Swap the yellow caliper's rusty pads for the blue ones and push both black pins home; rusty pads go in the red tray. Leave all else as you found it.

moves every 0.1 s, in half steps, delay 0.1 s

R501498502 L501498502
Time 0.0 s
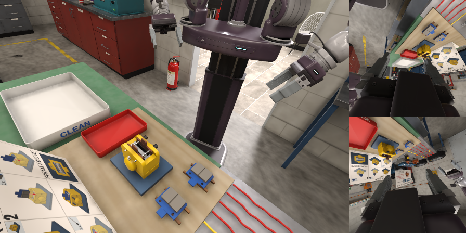C541 R496565428522558422597492522094e493463475 L581573365442581507467484407094e613464390

B503503495
B512511482
B524521465
B534529451
R503502483 B540534442
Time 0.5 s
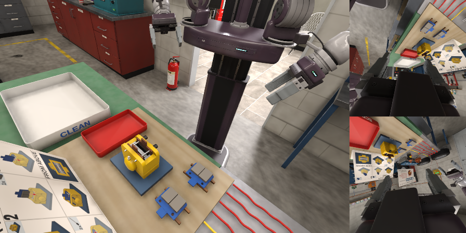C541 R496565427517558420599492515094e495463473 L576573358442581511460484410094e610464381

B543536438
B541534440
B535529448
B526522462
B514512479
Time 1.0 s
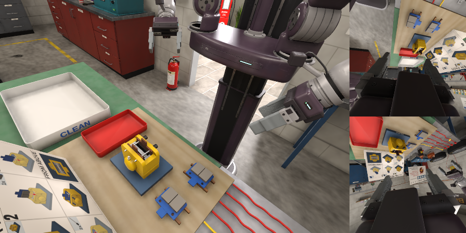C541 R493565414499559419599492494094e503463462 L557574330446581524442485420094e595464348

hold
hold
hold
hold
hold
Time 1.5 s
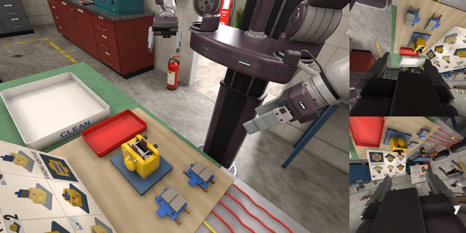C541 R493565415498558418599492491094e504463460 L555573330447581524440484421094e592464343

hold
hold
hold
hold
R503500503500498500500
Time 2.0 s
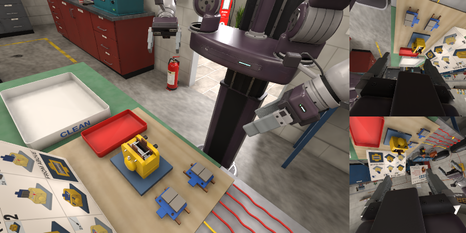C541 R492565414498558419599492492094e503463460 L554573329447581525440485421094e592464343

R508512503506494499500
R517530508514484498500
R528548514525472498500
R535566524536460502500
R535582539544448505500e458520464
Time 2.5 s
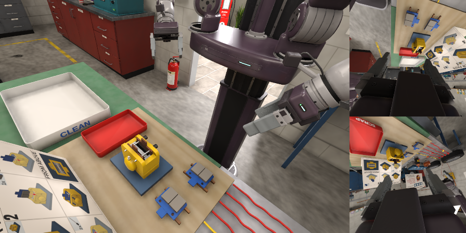C541 R497573416511569428599491506094e500464458 L555573329447581525440485421094e592464343

R529592555552438510500e449526450
R512596567558430518500e450532432 Le499498498
R487596569561422528500
R456590563558416538500
R424580540552410549500
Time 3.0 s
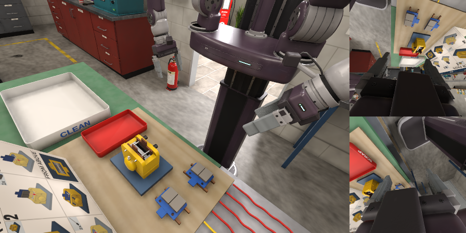C541 R497601433524597492574487566094e485476438 L554573329447581525440485421094e592464342

R400568503544404559500
R389554457531402565500e520566368 Le501500502
R396540408517404569500e538570374
R419526363501406567500e558572380
R457514333488408562500e570572392
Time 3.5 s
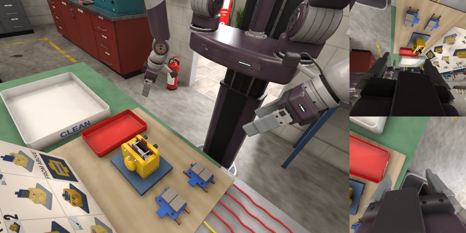C541 R473615421466593515510488599094e487490411 L554574329447581525440485421094e592464343

R496506323480414553500e577570407
R529500329474422544500e578568424
R555496349470430535500e574562441
R568492378472442526500
R568492406475454518500
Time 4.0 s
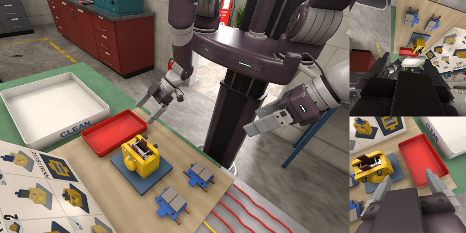C541 R479616374438566457441496580094e511510385 L555573329447581525440485421094e592464343

R556492438481466511500
R534494468487480506500
R513498490
hold
R499498503
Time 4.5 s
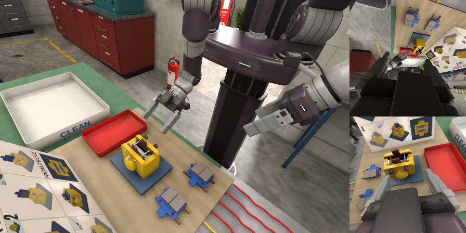C541 R487616364443557441428500570094e517515383 L555573329447581525440485421094e592464343

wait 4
R500498504
hold
R500498504
hold
hold
R493504494500498500460
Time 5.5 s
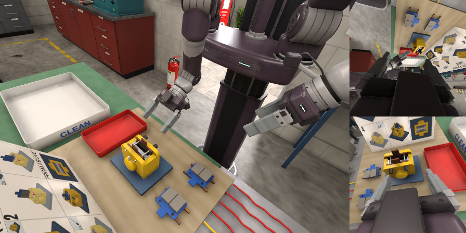C541 R486615365443558441428500570094e517515383 L555573329447581525440485421094e592464343

R486512484500498500460
R480518474500498500460
R476522465500498500476
R478522470
R483516477
